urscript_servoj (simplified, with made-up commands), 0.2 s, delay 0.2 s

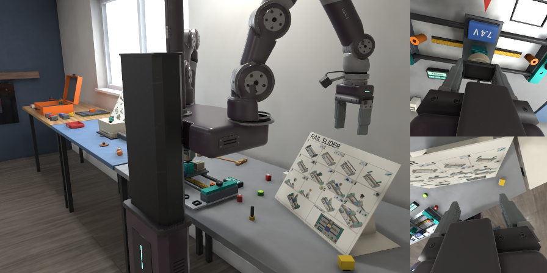R joints 34 15 -1 133 0 32 -14, 302 -351 359, 0 0 -100, -35 -94 0, 81. L joints 44 42 30 132 -1 -24 136, 199 322 142, 0 0 -100, 1 100 0, 57. Torso joints 871. Base. Camera -589 -815 567, 60 76 -24, 79 -62 -1
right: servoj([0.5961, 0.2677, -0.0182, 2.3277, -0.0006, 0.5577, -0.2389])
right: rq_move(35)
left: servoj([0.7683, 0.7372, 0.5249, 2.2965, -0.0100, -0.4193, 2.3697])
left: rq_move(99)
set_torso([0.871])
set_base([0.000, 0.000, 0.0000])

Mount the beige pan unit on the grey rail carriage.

left: servoj([0.7579, 0.7552, 0.5315, 2.2814, 0.0026, -0.4282, 2.3680])
left: rq_move(127)
set_base([0.000, 0.000, 0.0001])
